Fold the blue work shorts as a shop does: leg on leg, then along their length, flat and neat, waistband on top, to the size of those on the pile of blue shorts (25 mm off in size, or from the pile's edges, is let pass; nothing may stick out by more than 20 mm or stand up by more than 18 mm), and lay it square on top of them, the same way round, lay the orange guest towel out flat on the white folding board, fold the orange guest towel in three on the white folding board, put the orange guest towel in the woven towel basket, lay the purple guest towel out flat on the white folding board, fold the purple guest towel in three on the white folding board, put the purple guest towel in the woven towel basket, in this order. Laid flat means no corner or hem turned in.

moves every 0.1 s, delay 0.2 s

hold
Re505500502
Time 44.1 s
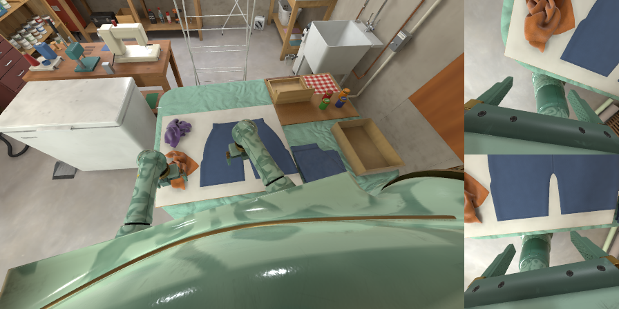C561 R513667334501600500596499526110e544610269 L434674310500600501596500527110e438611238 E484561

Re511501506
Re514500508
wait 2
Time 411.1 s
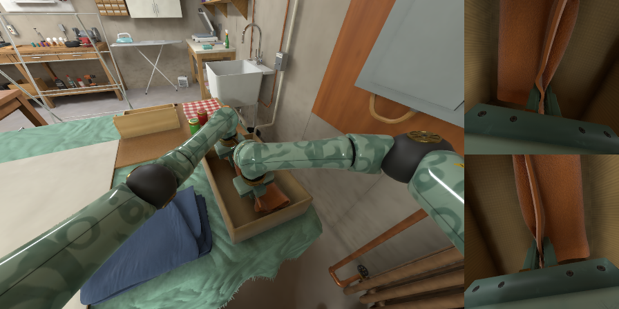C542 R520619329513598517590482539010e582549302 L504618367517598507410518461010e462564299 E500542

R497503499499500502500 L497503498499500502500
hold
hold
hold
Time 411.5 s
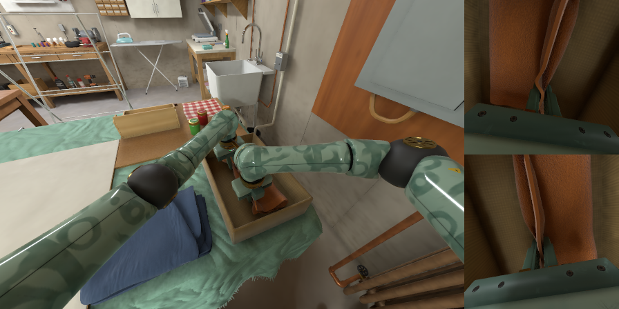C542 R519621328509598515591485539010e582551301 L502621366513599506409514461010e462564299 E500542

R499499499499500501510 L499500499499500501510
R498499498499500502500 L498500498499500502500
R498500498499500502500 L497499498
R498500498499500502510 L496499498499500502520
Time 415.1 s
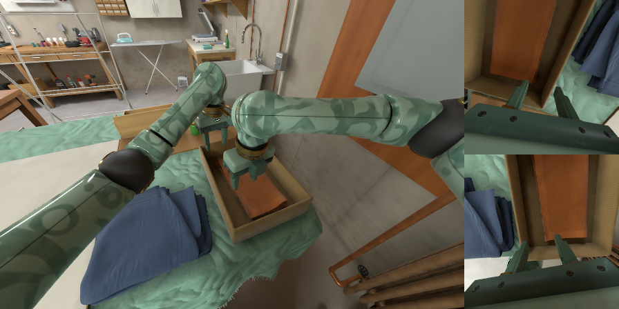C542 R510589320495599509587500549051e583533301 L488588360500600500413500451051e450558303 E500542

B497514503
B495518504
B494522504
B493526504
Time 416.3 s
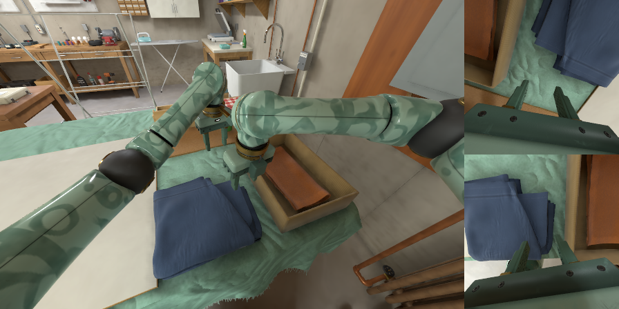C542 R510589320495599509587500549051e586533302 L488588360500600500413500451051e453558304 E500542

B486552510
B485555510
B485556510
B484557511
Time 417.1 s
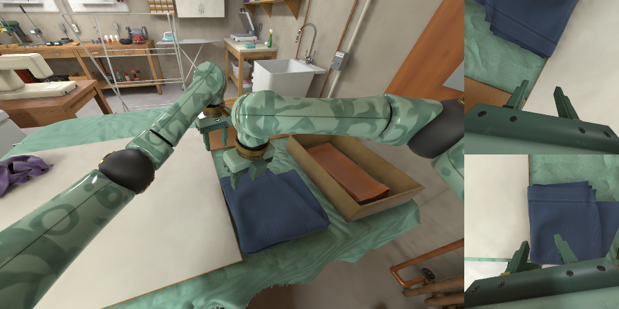C542 R510589320495599509587500549051e587533302 L488588360500600500413500451051e454558304 E500542

B484560512
B484559511
B484558511
B484558511
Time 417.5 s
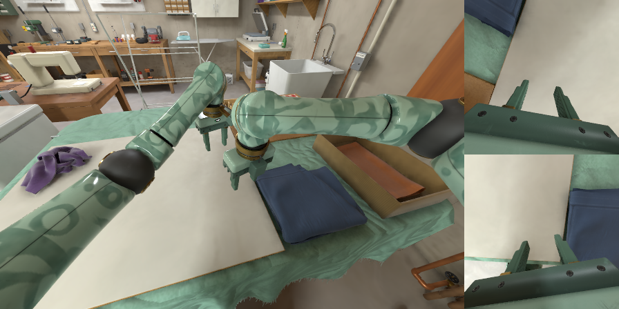C542 R510589320495599509587500549051e584533301 L488588360500600500413500451051e451558303 E500542

B484557511
B485555510
B486553510
B486551510
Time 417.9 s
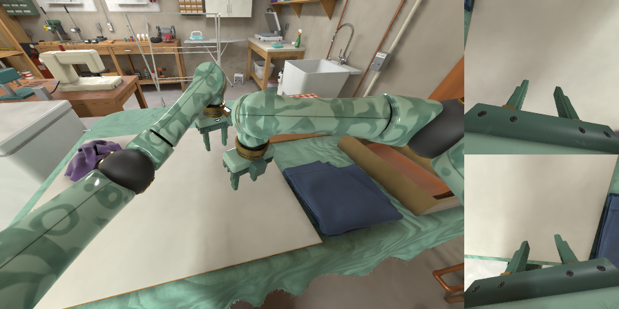C542 R510589320495599509587500549051e587533302 L488588360500600500413500451051e454558304 E500542

B487549509
B488546508
B488544508
B489541508
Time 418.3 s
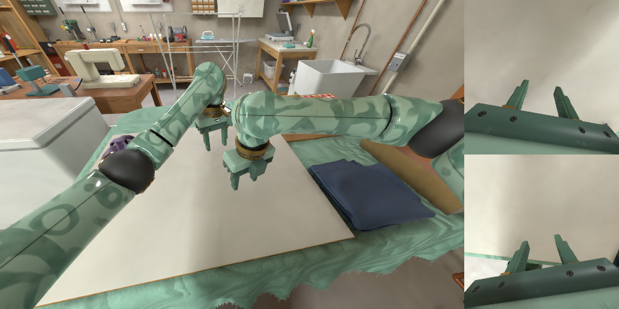C542 R510589320495599509587500549051e587533302 L488588360500600500413500451051e453558304 E500542

B490538507
B491534507
B492530506
B493527505
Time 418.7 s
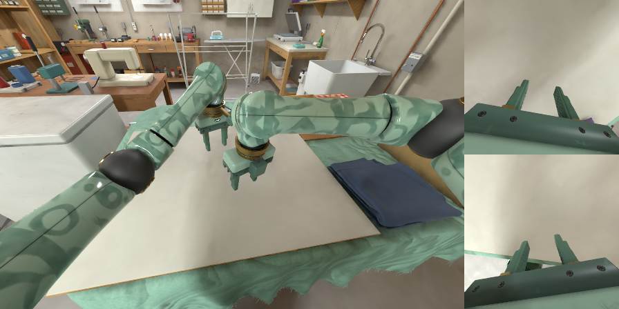C542 R510589320495599509587500549051e584533301 L488588360500600500413500451051e451558303 E500542

B494523504
B495519504
B496515503
B497511502
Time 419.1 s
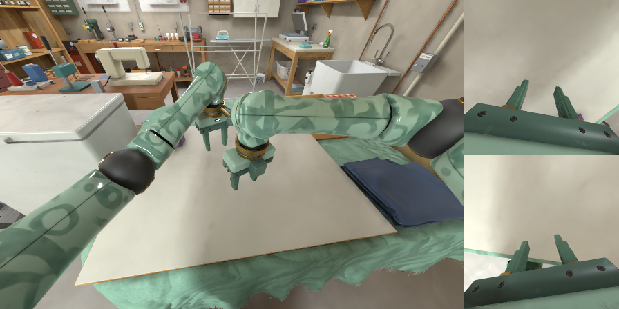C542 R510589320495599509587500549051e585533302 L488588360500600500413500451051e452558303 E500542

B498507501
hold
hold
hold
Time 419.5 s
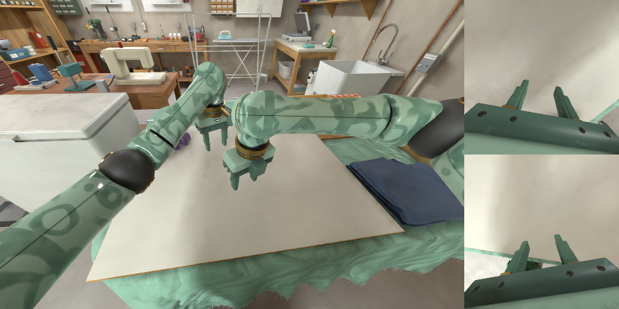C542 R510589320495599509587500549051e584533302 L488588360500600500413500451051e451558303 E500542

hold
hold
R501499500501499500500 L496499499500498500500
R503498501501497499500 L492499499500496500500
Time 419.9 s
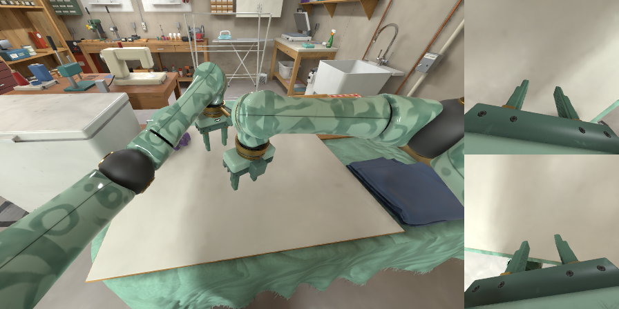C542 R510589320495599509587500549051e583533301 L488588360500600500413500451051e450558303 E500542

R504498501501496499500 L490500499501495500500e485500501
R504498501501496499500 L489500499501495499497e482499502
R504498501501496499500 L488499498500494499500e483500501
R505498502502495499500 L486500499500493500500e483499501
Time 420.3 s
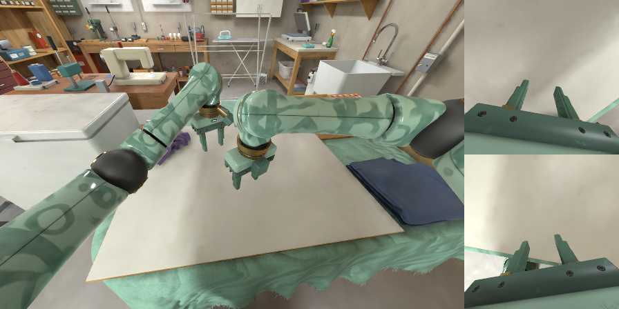C542 R511588321496599511585498553051e584533301 L484588360500600501416501446050e446559303 E500542

R506497502502494499500 L484500499501492500500e479497501
R506497502502494499500 L483499499501491499500e477496500
R507497503502493499500 L480500499500490499500e476495499
R509497504502492499500 L479501499500489499500e475496498
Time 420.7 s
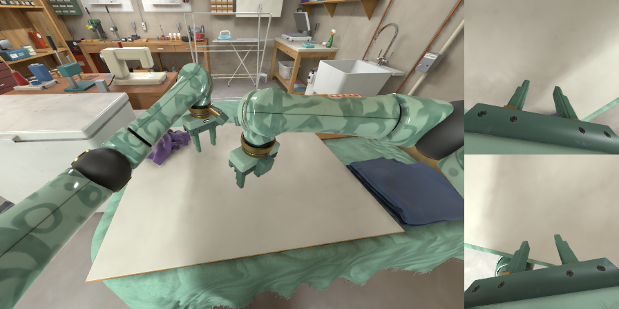C542 R513587322496599513580496559051e586533301 L478588359501600502422502437048e438558303 E500542

R509496504503491498500 L477501500501488499500
R509495504503491498500 L475501500501487499500
R510495504503490498500 L473502500501486499500
R511496504504489498500 L474502501501485499497
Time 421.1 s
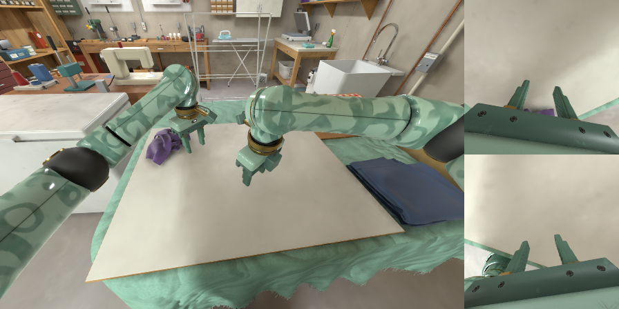C542 R517586323496599516572492569051e589534299 L468589359502600503435504424048e427557303 E500542

R512495505504488498500 L473502502501484499500
R512494506504488498500 L473503502501483499500
R512495506504488497500 L473504502501483499500
R512495505504488497500 L473504503501483500500
